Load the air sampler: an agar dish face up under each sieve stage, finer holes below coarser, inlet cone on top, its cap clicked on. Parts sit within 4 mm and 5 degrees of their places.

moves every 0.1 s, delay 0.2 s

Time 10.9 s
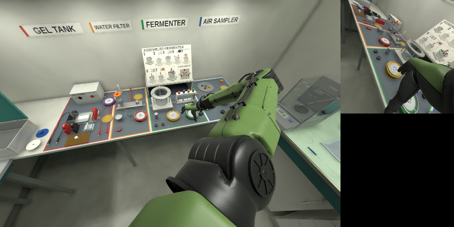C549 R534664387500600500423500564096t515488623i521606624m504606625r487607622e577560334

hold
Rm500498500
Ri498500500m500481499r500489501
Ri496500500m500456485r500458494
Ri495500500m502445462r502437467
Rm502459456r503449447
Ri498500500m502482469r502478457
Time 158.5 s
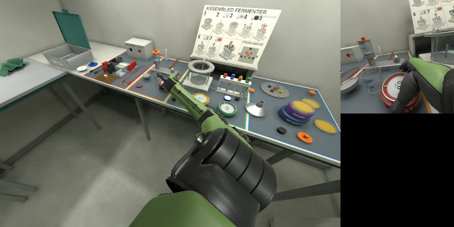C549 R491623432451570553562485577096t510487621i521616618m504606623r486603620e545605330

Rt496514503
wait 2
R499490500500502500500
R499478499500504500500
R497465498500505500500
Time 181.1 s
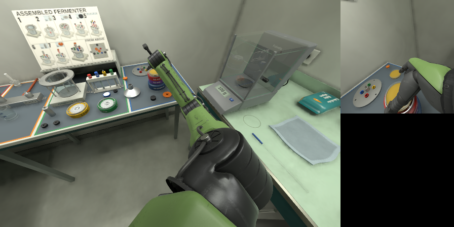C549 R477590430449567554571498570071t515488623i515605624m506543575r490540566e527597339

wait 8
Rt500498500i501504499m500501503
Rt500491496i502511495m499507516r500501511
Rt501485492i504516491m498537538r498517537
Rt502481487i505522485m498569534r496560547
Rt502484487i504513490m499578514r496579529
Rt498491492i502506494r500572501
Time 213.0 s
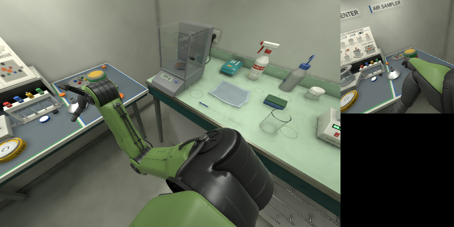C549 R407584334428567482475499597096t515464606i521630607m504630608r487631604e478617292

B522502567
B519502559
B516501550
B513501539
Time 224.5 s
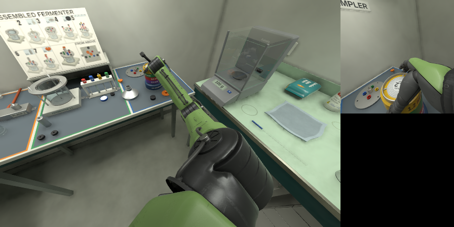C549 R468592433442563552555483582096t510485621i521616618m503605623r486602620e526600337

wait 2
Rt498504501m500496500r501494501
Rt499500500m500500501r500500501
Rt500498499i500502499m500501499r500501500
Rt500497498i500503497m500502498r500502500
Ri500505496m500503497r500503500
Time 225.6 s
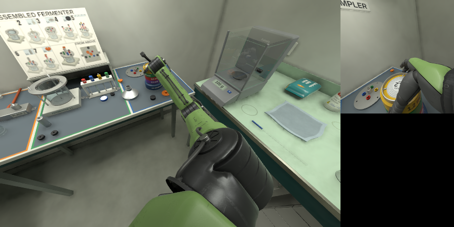C549 R469593434443563552555483582096t511479618i521623612m503614618r486611619e526600337

Rt506494494m501507495r501506495
R500500500t501498497m500506496
hold
R500498500500500500500t497500499
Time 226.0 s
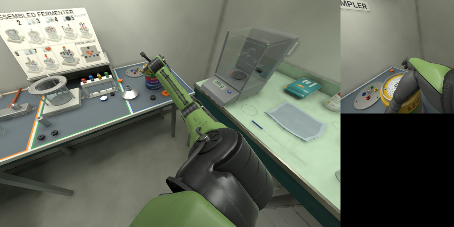C549 R469593434443563552555483582096t518463608i521630607m504628610r487630606e526600337

R499488499500501500500
R497475497t499500500
R492466491499501500500
R486464483498500501500
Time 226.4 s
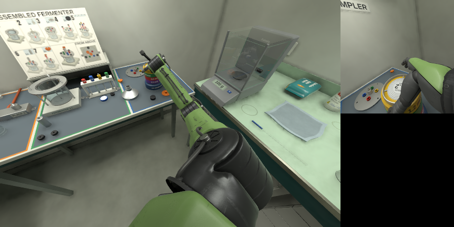C549 R468589434443563553556483581096t515463607i521630607m504630608r488631605e526600338

R479469473497498502500
R473479465496496502500
R470492460496495503500
R469504459495494503500
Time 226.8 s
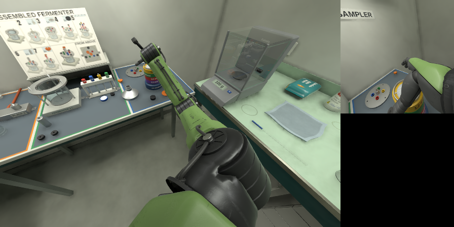C549 R462576425441564550555487582096t515463606i521630607m504630608r488631605e519596340

R471517461495493503500
R473527465495493502500
R476538471496493502500
R480544478497494502500
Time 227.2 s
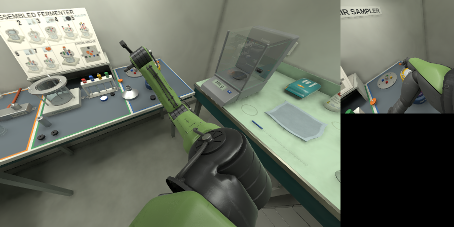C549 R450579408434564540548494587096t515463606i521630607m504630608r488631605e512601335

R485546486498495502500
R490543491498496501500
R494536495499497500500
R497526497500498500500
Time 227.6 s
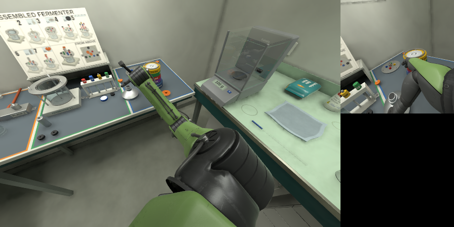C549 R443597400430564532541499591096t515463606i521630607m504630608r488631605e513612327

R499514499500499500500
R500505500
hold
hold
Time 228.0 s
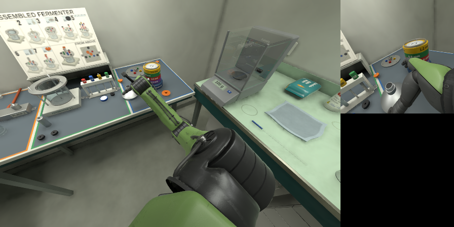C549 R441607398429564530538500592096t515463606i521630607m504630608r488631605e516616322

hold
Rt500502502i499498503m500494503r500499500
Rt500508507i497495506m500465508r499480508
Rt501515512i495483514m501430493r500437505
Rt500520514i496482513m502426469r502416476
Rt499517510i497482510m502452462r503435456
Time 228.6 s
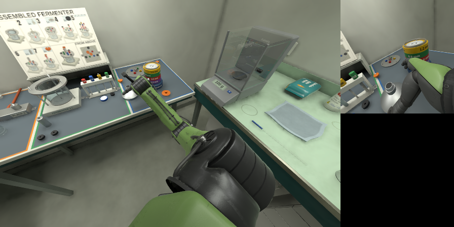C549 R442607399429564530538500592096t515466609i520628609m504619613r487626607e516616322

Rt502510505
Rt500505502i499495502
Rm500498495r500499493
R499500500t499503501i500496501r500500496
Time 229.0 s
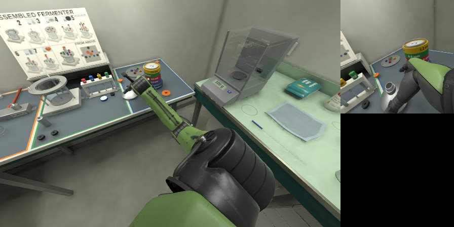C549 R442607399429564530538500592075t515486623i515607623m506545579r490541574e516616322

R494503504500499500500t500511501i500488502r500500497
R489507509500498500500t500511501i500489501
R487511511500498500500t500512500i500486500
R488513509500498500500t500511500i500489500
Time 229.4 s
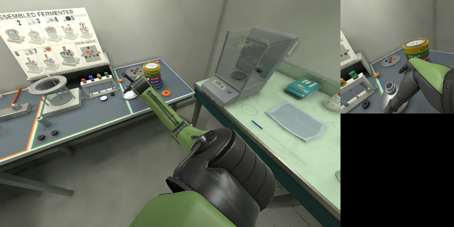C549 R441607399429564529538500593066t515492624i515601625m506544574r490540567e515616322

R491512507500498500500t500505500i500494500
R493510504500498500500t500503500
R496509502t500506500i500494500m500500499r500500499
R498507501t500502500i500499500m500500501r500501500
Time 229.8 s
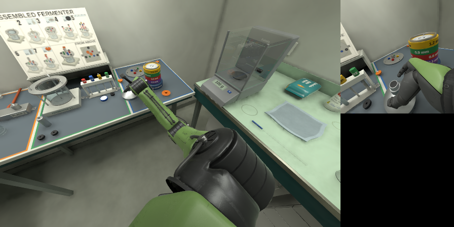C549 R436612403428564527535500594044t515506624i515586625m506543574r490540566e511616322

Rt500504500i500495500m501500500
Rt499500500i500502500m500500501
R500500500
Rr500499500
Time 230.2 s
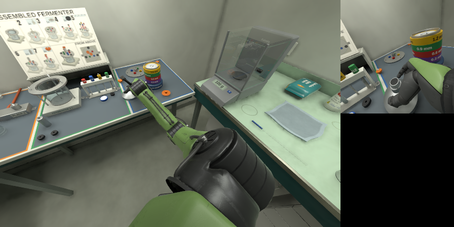C549 R434615404428564526534500594039t515509624i515583625m506543574r490541566e511616322

Rt501500500
Rt501500500
Rt501507500i500492500
Rt500511500i500488500
Rt500511500i500488500
Rt500510500i500488500
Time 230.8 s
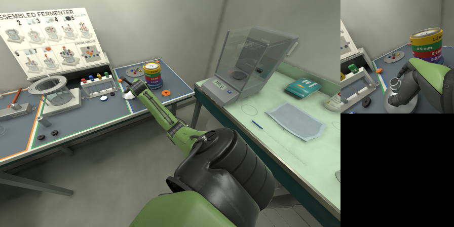C549 R434615404428564526534500594034t515512625i515580625m506543575r490540566e511616322

Rt500509500i500490500
Rt500509500i500495500
Rt500501499i500496499m500500499
Rt501509497i502488496m500500497r500501498
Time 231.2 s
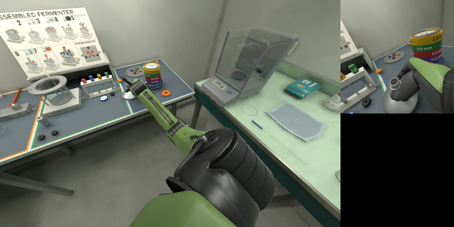C549 R434615404428564526534500594018t515523625i515568626m506543575r490540566e511616322

Rt502517495i503480494r500500497
Rt502521494i503480493m500500497r500500497
Rt502522494i503480494m500500497r500500497
Rm500500497r500500497
Rm500500497r500500497
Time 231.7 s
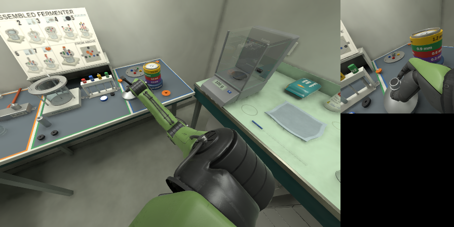C549 R434615404428564526534500594016t515524624i515566625m506544571r490540563e511616321

Rm500500497r500500497
hold
R500493500i502479493m500500497r500501497
R500480500500501500500
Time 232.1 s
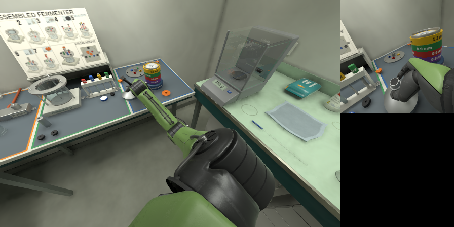C549 R434615404428564526534500594016t515524624i516567625m506544567r490540559e511616321

R502465501500502500500m500500497r500501498
R504454503500503500500
R508448506500505500500
R512446509500506500500m500501499r500501499
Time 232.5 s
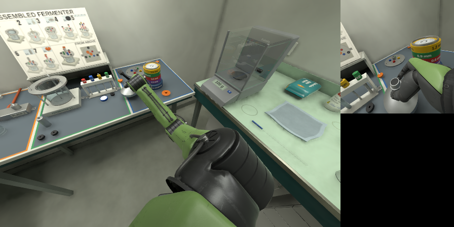C549 R435605404429564528536500593016t515524624i515567625m506544564r490541557e509614324

R517448512500507500500
R522450515500507500500
R526453519500508500500
R529456523500509500500
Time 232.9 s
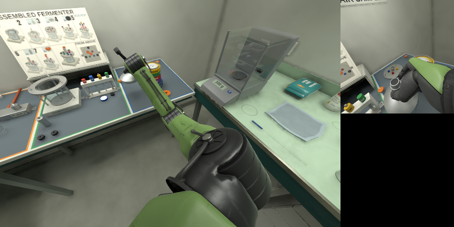C549 R441583409431564534544500590017t515524624i515567625m506545563r490542556e505604332

R532460525500509500500
R535464527500509500500
R536468527500509500500
R536472526501508500500
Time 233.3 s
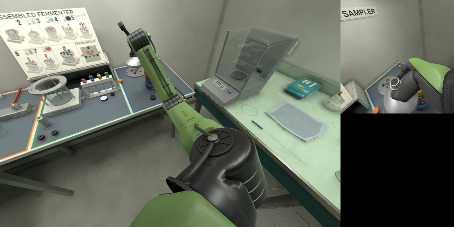C549 R453566419436564542555501583017t515524624i515567625m506545563r490542556e505591340

R533478522501507500500
R527485517500505500500
R518491510500504500500
R508495504
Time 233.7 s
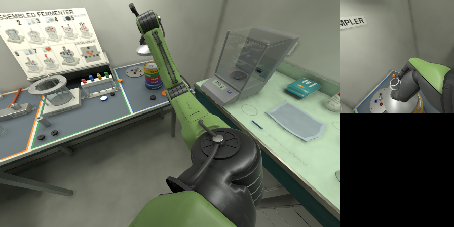C549 R467555430441564549564500577017t515524624i515567625m506545563r490542556e509580346

hold
hold
hold
hold
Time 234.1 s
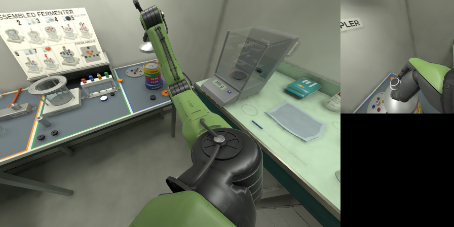C549 R470553432442564550566501575017t515524624i515567625m506545563r490542556e511578347

R500514501
R499528502500501499500
R499535502500501499500
R500534501500501499500
R500529499
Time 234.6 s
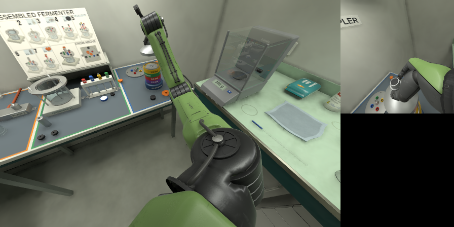C549 R470559432443565551566500575017t515524624i515567625m506545563r490542556e512581346

R500524499
R500518499
R500514499500500500500
R500510500
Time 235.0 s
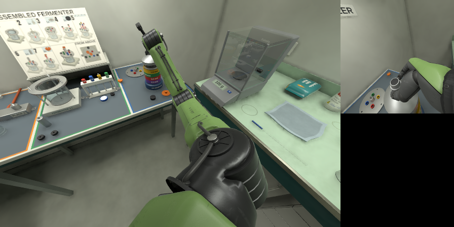C549 R470572433444565551567499574017t515524624i515567625m506545563r490542556e516588343

R500508500
R500506499
R500504499
R500502499
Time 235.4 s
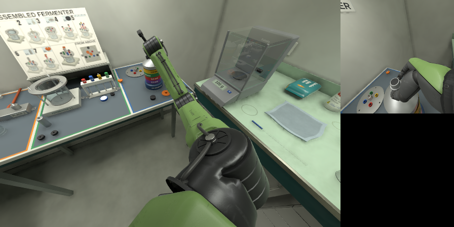C549 R470577433444565552567499574017t515524624i515567625m506545563r490542556e518591342

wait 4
R500500500500500500500t501511498i502489497
Rt499500500i500499500
Rt500498500i500501500
Rt500498500i500503500
Rt500497500i500503500
Rt500493500i500509500m500499503r500499502
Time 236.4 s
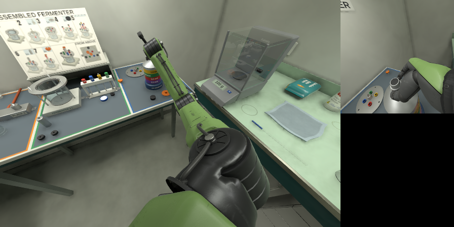C549 R470579433444565552567499574019t515522624i515568625m506545563r490542556e518592342

Rt500485500i500516500m500500506r500499505
Rt501481500i500523500m500500506r500498508
Rt500477500i500522500m500500506
Rt500481499i500517499m500499505r500499505
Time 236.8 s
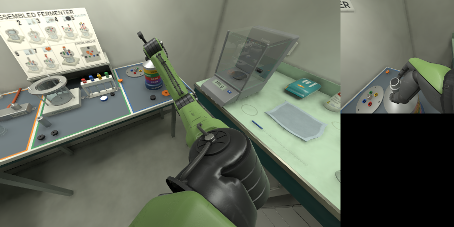C549 R470579433444565552567499574031t515515624i515578626m506544566r490542558e518592342

Ri501508499m500499504
Rt501495498i501506498m500500503
Rt500498499r500500501
hold
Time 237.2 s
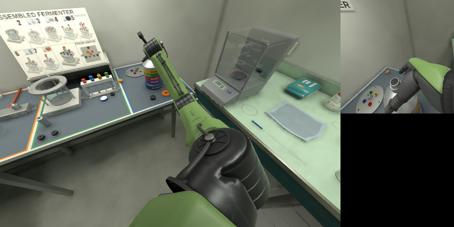C549 R470579433444565552567499574068t515490624i515602625m506543573r490540565e518592342

hold
hold
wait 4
R500489498t500512502i499488502
R500478494t500518502i499481502
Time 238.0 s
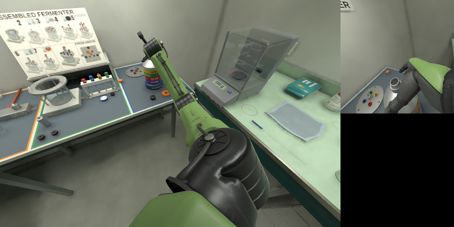C549 R470579433444565552567499574072t515488623i515606623m506544574r490540566e518592342

R501473484
R502478474499501499500t500511500i500488500
R504491465498502499500t500504500i500496500
R504505458498502499500t500502500i500499500
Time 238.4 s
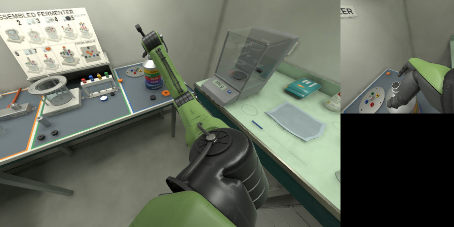C549 R471570428445565552568499574046t515505625i514587625m506544574r490540566e517590343

R505518455498502498500t501508500i501494500m500500499r500500499
R505527456498502498500t500502500i500498500m499500500r500501500
R506534459t500504500i501494500m500500499
R506539462498501499500t500499500i500502500m500500501r500500501
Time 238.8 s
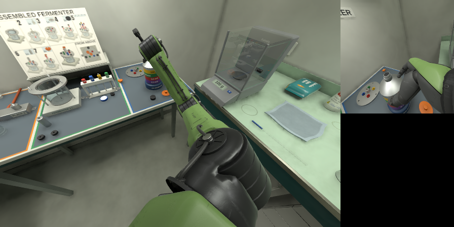C549 R473573411448568552570499572037t515511625i515582625m506544574r490540566e522595341

R506542467498499499500
R505545471498498499500
R504548477498496499500
R503549482499495499500
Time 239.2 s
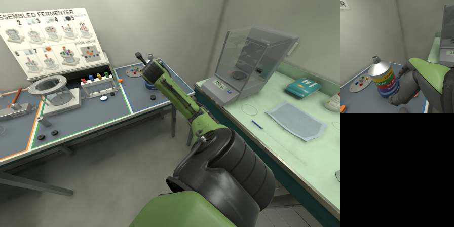C549 R476590396449569551570499571037t515511625i515582625m506544575r490540566e533605333

R501546487499494499500
R500542491499494500500
R499534495499494500500
R500525497500495500500
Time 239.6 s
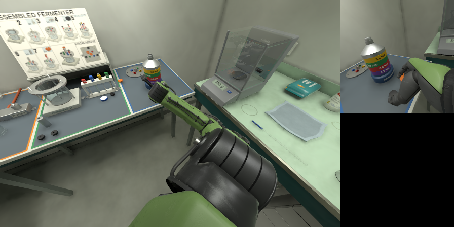C549 R477610389446570546565500576037t515511625i515583625m506544575r490540567e546612324

R500513498
hold
hold
R499500500
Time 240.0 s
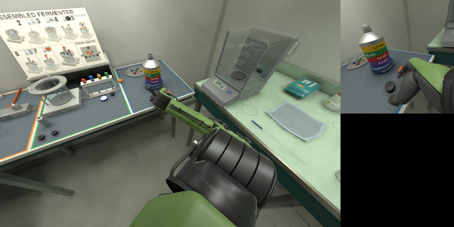C549 R478618388443570543560500580037t515511625i515583625m506544575r490540567e553613319

hold
hold
R499500501
hold
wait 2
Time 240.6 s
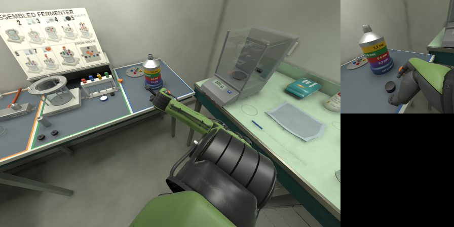C549 R477618388443570543560500580037t515511625i515583625m506544575r490540567e553613319

R497503507500499500500
R493506514
R491509516500498500500
R492511513500497499500
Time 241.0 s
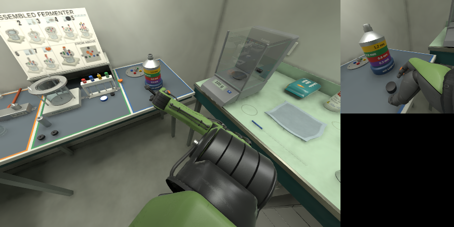C549 R476619390443570542560500580037t515511625i515583625m506544575r490540567e552614320

R494511508500497500500
R496510505500498500500
R498508503500498500500
R498505502
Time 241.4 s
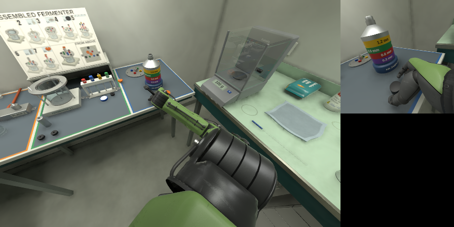C549 R473624395441571540557500582037t515511625i515583625m506544575r490540567e548615319

R499503501
hold
hold
Rt499508500i500492500
Rt500511500i500488500
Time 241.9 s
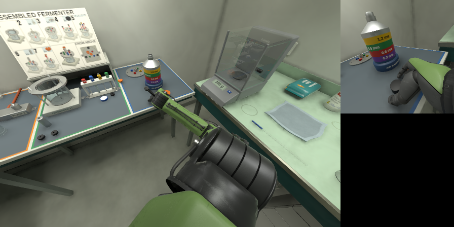C549 R472626395441571539555500583037t516511625i515583625m506544575r490540567e547616319

Rt500511500i500488500
Rt499511500i500488500
Rt499509500i500494500
Rt499500499i500498499
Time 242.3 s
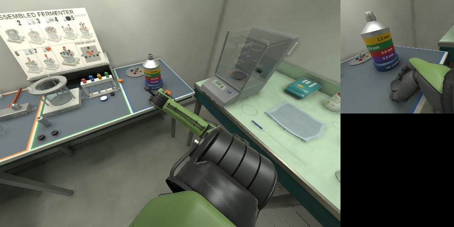C549 R473626395441571539555500583022t516521625i515572626m506544575r490540567e547616319

Rt500507498i501491498m500500498r500500499
Rt500514496i502483495m500500497r500500497
Rt500512497i501487497m500500497
Rt500509498i501491498m500500497r500500497
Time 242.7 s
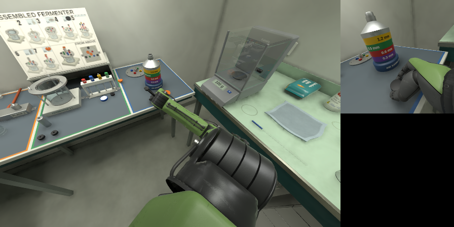C549 R473626395441571539555500583018t516523625i515569625m506544574r490540566e547616319

Rm500500497r500500497
Rm500500497r500500497
Rm500500497r500500497
hold
Rm500500497r500501497
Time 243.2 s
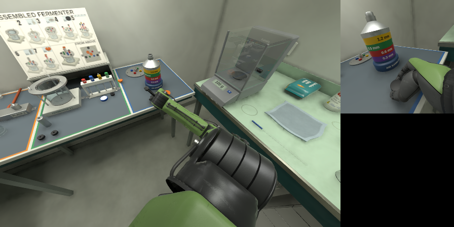C549 R473626395441571539555500583018t516523624i516568625m506544569r490540561e547616319

R500493500500501500500
R500479501500503500500m500500497r500501498
R499464503501506500500
R499454505500507500500m500501498r500501498
R500448508500508499500
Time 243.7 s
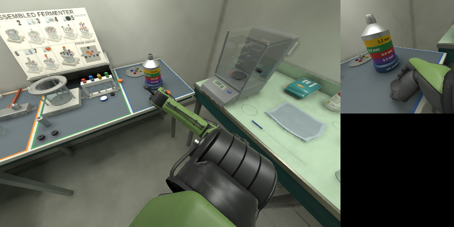C549 R473622395442571540557500582018t516523624i516568625m506544565r490541558e546615320

R501446513500507499500
R501446518500506500500
R500448522500505500500
R499450527500503500500
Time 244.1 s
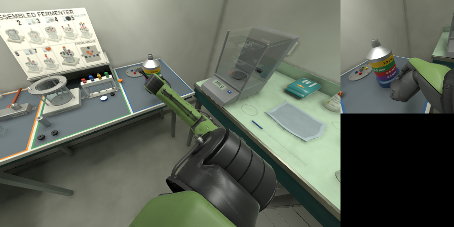C549 R473601399447571546566500576019t516523624i515568625m506545563r490542556e536610329

R499452530
R499453533
R498455536500498500500t501512497i501489497m500500499r500501500
R498462537501497500500t501514497i501487497
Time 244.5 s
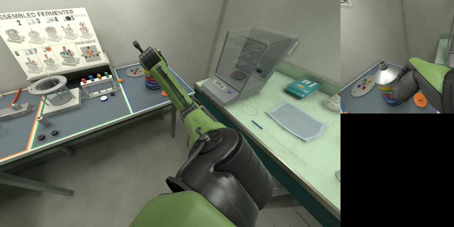C549 R472580410449571548569500572019t516523624i515568625m506545563r490542556e523598338

R498470537501497500500t502516496i502485496
R499481532501497501500t502518496i503483495
R499491524t502520495i503480494
R499499515501499500500
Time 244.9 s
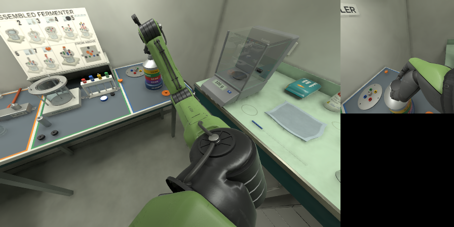C549 R471564425447571546566501575018t516523624i515568625m506545563r490543556e513584345

Rt501517496i502483495
R500501501t500511498i501489498
Rt500508498i501491498
hold
